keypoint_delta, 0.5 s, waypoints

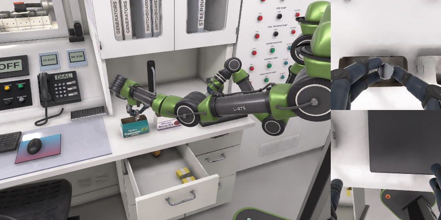R 224 606 1093, -13 99 7, 90 8 43, 126, tips 0 -75 146, 12 74 147, -12 74 147. L -153 602 1037, -10 90 43, 97 -1 25, 13, tips 0 16 144, 12 -14 146, -12 -14 146. Camera 903, -1 50 87, 100 2 0

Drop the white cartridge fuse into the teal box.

R500500500t500500500i500500500m500500500 L499551498489498500513498508t500495499i500505498m500504498
